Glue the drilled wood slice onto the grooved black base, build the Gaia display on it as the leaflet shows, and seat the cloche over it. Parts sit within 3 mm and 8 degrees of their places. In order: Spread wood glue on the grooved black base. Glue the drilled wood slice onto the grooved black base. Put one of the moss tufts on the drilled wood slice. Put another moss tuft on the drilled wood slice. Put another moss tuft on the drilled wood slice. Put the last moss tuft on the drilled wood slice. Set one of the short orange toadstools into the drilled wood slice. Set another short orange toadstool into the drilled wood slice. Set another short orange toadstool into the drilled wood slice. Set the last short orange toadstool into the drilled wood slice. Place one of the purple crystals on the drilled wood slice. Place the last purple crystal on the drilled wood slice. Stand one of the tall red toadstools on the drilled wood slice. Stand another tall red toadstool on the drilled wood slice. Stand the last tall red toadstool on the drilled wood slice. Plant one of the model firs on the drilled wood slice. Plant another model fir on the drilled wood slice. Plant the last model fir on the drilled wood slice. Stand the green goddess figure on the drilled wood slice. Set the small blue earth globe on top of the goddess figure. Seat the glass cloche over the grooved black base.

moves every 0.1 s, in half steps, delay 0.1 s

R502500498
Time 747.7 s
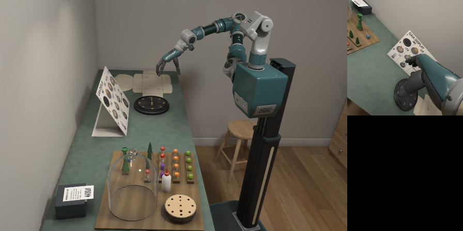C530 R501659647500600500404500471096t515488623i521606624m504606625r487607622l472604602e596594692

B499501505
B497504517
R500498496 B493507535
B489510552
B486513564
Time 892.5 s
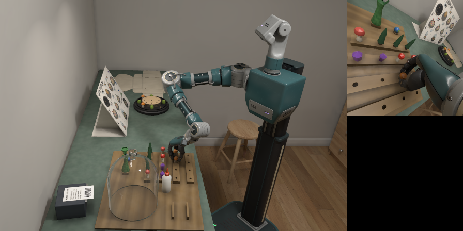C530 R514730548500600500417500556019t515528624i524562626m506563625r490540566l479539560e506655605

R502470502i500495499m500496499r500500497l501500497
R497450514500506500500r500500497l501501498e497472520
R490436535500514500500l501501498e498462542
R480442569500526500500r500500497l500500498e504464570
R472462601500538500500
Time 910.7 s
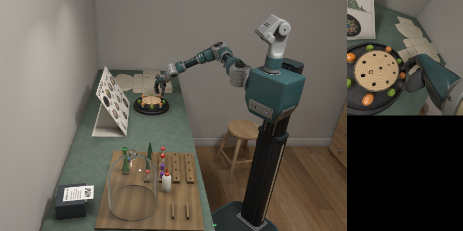C530 R488721714500600500438500579036t516521625i524572626m506572626r490540566l479539559e577635687

R507482372500492500500e508498500
R506496362500492500500e496506500
R506498360500492500500e484508499
R506500360500492498500e472508498
R506500360498492498500
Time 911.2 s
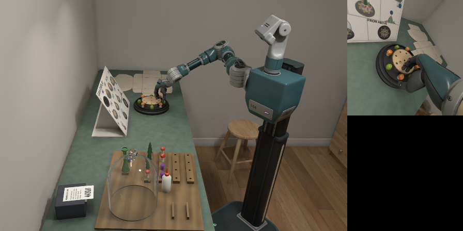C530 R489717682499600501433499575036t516521625i524572626m506572626r490540566l479539559e580634687

R506500362498492500500
R508500362500490500500
R508500362500490498500
R508500362498492498500e419518477
R506498362498492500500e412524469
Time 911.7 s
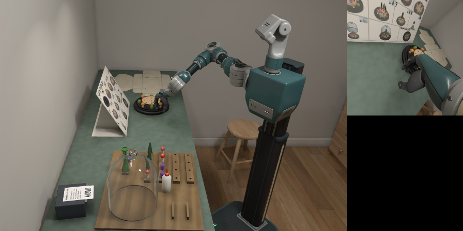C530 R491717648500600501428499569036t516521625i524572626m506572626r490540566l479539559e567636684

R508498362500492500500
R508498362500492500500
R508500362500492498500
R508500362500492498500
R508498364500492500500
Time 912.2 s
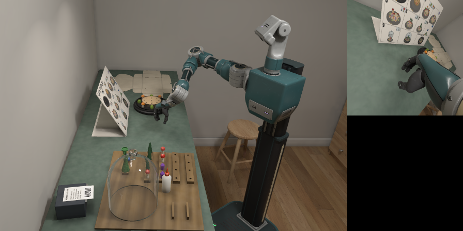C530 R493717613500600500423500564036t516521625i524572626m506572626r490540566l479539559e541641673

R508498364500492500500e398510398
R508498364498492500500
R508498364500492500500
R510500364500490500500
R510498364500490500500
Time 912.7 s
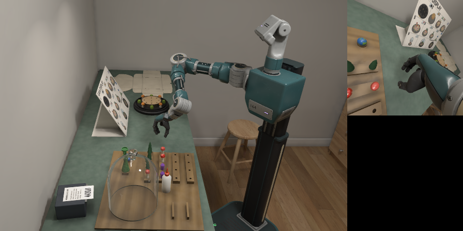C530 R495717579500600501419500559036t516521625i524572626m506572626r490540566l479539559e516644645

R510498364498492500500e455510375
R510498364498492500500e465506372
R508498364498492500500e477508372
R508498364500492500500e487510373
R510500368500492500500e497510378
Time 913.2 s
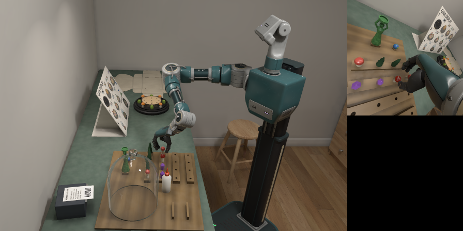C530 R497717544501600500415500553036t516521625i524572626m506572626r490540566l479539559e505647612

R509506378500492502500e504508388
R508510396498494502500
R506520428498496502500
R505526456498496500500
R503518482
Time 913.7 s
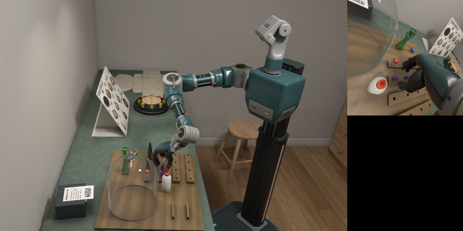C530 R498720519500600500413500549036t516521625i524572626m506572626r490540566l479539559e507650586

hold
R502498500
hold
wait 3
R504498502
hold
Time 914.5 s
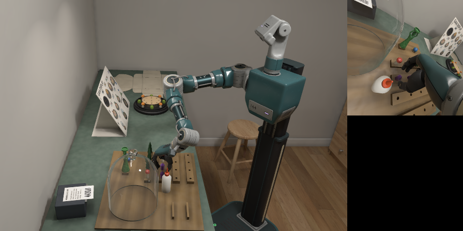C530 R498722517500600500412501548036t516521625i524572626m506572626r490540566l479539559e507652584

hold
hold
R504516500t499505500i500494500m500495500
R504534500t499506500m500494500
R504540500t500506500
R504530500500500502500t500505499i500496499m500497499
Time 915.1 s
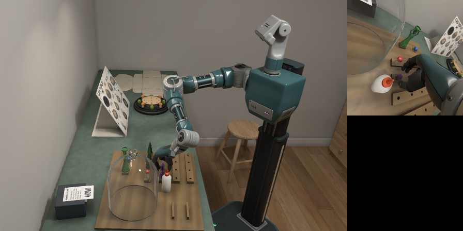C530 R499725518501600500412501548028t515525625i524568626m506569626r490540566l479539559e508653584

R504516500t500501500i500499500
R502508502
R502502500t500499500i500501500
hold
hold
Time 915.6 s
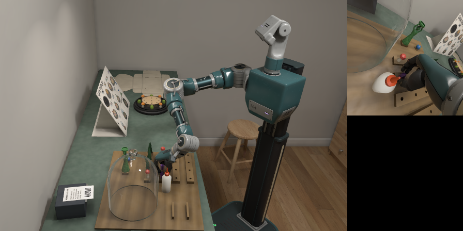C530 R499730518500600500412500548023t515528625i524565626m506566625r490540566l479539559e508656583

hold
Rt500503500i500497500m500498500
Rt500505500i500495500m500496500
Ri500494500m500496500
Rt500504500i500494500m500496500
Rt500499500i500494500m500495500
R502500500t500501500i499499500m500499500
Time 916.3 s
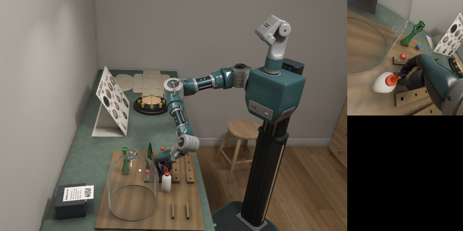C530 R499730518500600500412500548014t515532624i524560626m506562625r490540566l479539559e508656583

Rt500507498i499498499m500499499r500500499l500500499
R502500500t501510497m500499498r500500497l500500497
R502496500i500497499
R502478502i499495498m500495498r500500497
R502458508t500506499r500500497l501501498e493474510
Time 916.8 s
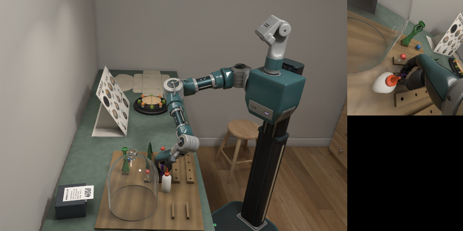C530 R499730518500600500412500548012t515534624i524559626m506562625r490540563l479539557e508656583

R501436526l501501498
R499428550t500507498m499496499r500500497l500501498
R495434588
R493448618i500497499r500501497l500500498
R492460636e500470634
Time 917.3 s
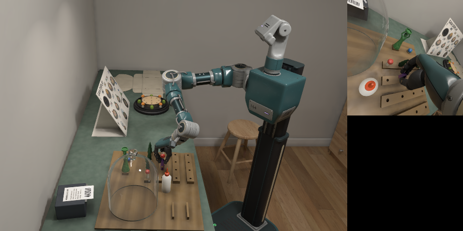C530 R498716527499600499412500548011t515533624i523558625m506561625r490540560l479541554e505648594

R492470638502498498500e512470643
R492478638r500501499l500501499e526476644
R492484640
R492488640500498500500
R492492640r499501499
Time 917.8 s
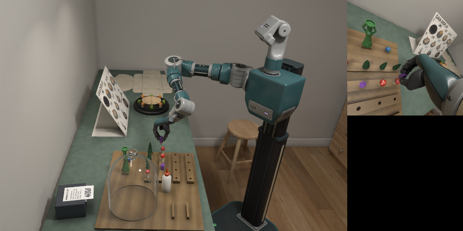C530 R495708562500600500412500547011t515533624i524558625m506561625r490542557l478541552e509642631

R494496640
R492498640
R492500640
R492500640502498500500
R492502642
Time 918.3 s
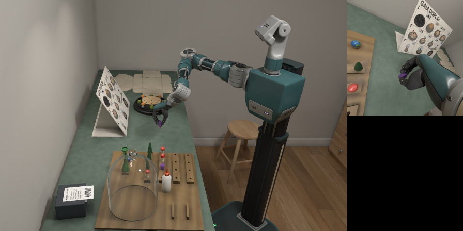C530 R491708598500600500411500546011t515533624i524558625m506561625r490542557l478542552e532642666

R492502642
R490502642500500502500
R490504640500498502500
R490506640e612502534
R492506640e597510522
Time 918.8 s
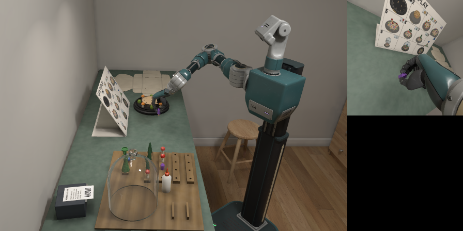C530 R489709634500600500410500545011t515533624i524558625m506561625r490542557l478542552e564638684

R490508640e583502515
R490508640500498500500e560486507
R490506640e546484505
R490506638e528488502
R491510628t499507498m501495498e514496501
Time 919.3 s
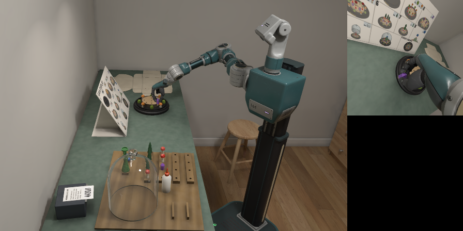C530 R486710670500600500410500543011t515533624i524558625m506561625r490542557l478542552e583637687

R492516612
R493524580
R497530550
R499520520
hold
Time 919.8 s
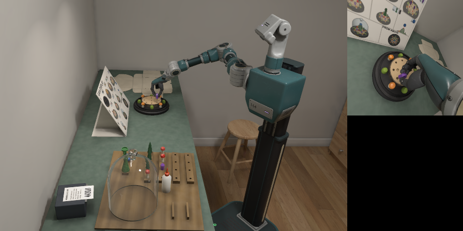C530 R484716695500600500410500543011t515533624i524557625m507561625r490542557l478542552e584637687

hold
R500500496500498500500
hold
hold
R500498496
